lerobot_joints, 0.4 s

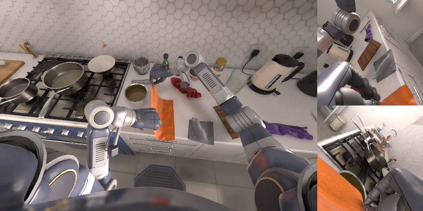R joints 14 57 -56 68 87 -65 -65, 547 76 619, 18 32 -93, -10 95 31, 0, tips 14 43 122, 17 52 124, 6 45 63, -10 43 56, -22 42 51. L joints -8 -1 1 138 43 -104 -57, 299 47 618, 26 -14 -96, -10 98 -17, 0, tips 15 -40 125, 24 -49 125, 8 -49 126, -10 -43 56, -22 -42 51. Torso joints 725. Base. Head 6 57. Camera 103 7 1096, 54 5 -84, 10 -100 0
{"right_j1.pos": 14.0, "right_j2.pos": 57.1, "right_j3.pos": -55.5, "right_j4.pos": 67.8, "right_j5.pos": 87.2, "right_j6.pos": -65.0, "right_j7.pos": -65.3, "right_grip.pos": 0, "right_thumb_x.pos": 14.3, "right_thumb_y.pos": 43.1, "right_thumb_z.pos": 122.3, "right_index_x.pos": 17.0, "right_index_y.pos": 52.2, "right_index_z.pos": 123.9, "right_middle_x.pos": 6.2, "right_middle_y.pos": 45.4, "right_middle_z.pos": 62.7, "right_ring_x.pos": -10.0, "right_ring_y.pos": 43.2, "right_ring_z.pos": 55.8, "right_little_x.pos": -21.9, "right_little_y.pos": 41.7, "right_little_z.pos": 50.8, "left_j1.pos": -8.4, "left_j2.pos": -0.9, "left_j3.pos": 1.1, "left_j4.pos": 137.5, "left_j5.pos": 43.0, "left_j6.pos": -103.6, "left_j7.pos": -57.1, "left_grip.pos": 0, "left_thumb_x.pos": 14.9, "left_thumb_y.pos": -40.4, "left_thumb_z.pos": 125.1, "left_index_x.pos": 23.5, "left_index_y.pos": -48.6, "left_index_z.pos": 125.1, "left_middle_x.pos": 7.7, "left_middle_y.pos": -48.7, "left_middle_z.pos": 126.2, "left_ring_x.pos": -10.3, "left_ring_y.pos": -42.6, "left_ring_z.pos": 56.0, "left_little_x.pos": -21.8, "left_little_y.pos": -41.6, "left_little_z.pos": 51.0, "t1.pos": 725.4, "forward.pos": 0.0, "left.pos": 0.0, "turn_left.pos": 0.0, "pan.pos": 5.6, "tilt.pos": 57.3}

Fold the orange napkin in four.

{"right_j1.pos": 12.2, "right_j2.pos": 54.8, "right_j3.pos": -55.4, "right_j4.pos": 65.7, "right_j5.pos": 87.0, "right_j6.pos": -62.7, "right_j7.pos": -68.2, "right_grip.pos": 0, "right_thumb_x.pos": 17.7, "right_thumb_y.pos": 57.2, "right_thumb_z.pos": 116.0, "right_index_x.pos": 19.6, "right_index_y.pos": 36.9, "right_index_z.pos": 116.2, "right_middle_x.pos": 6.2, "right_middle_y.pos": 45.0, "right_middle_z.pos": 63.1, "right_ring_x.pos": -10.2, "right_ring_y.pos": 43.5, "right_ring_z.pos": 55.7, "right_little_x.pos": -21.6, "right_little_y.pos": 41.7, "right_little_z.pos": 50.8, "left_j1.pos": -6.0, "left_j2.pos": -6.6, "left_j3.pos": 3.8, "left_j4.pos": 136.2, "left_j5.pos": 44.5, "left_j6.pos": -101.4, "left_j7.pos": -64.9, "left_grip.pos": 0, "left_thumb_x.pos": 17.4, "left_thumb_y.pos": -65.5, "left_thumb_z.pos": 114.5, "left_index_x.pos": 20.6, "left_index_y.pos": -38.6, "left_index_z.pos": 120.5, "left_middle_x.pos": 4.7, "left_middle_y.pos": -37.1, "left_middle_z.pos": 119.2, "left_ring_x.pos": -10.1, "left_ring_y.pos": -42.2, "left_ring_z.pos": 56.1, "left_little_x.pos": -21.1, "left_little_y.pos": -40.7, "left_little_z.pos": 51.7, "t1.pos": 725.4, "forward.pos": 0.0, "left.pos": 0.0, "turn_left.pos": 0.0, "pan.pos": 5.6, "tilt.pos": 57.3}
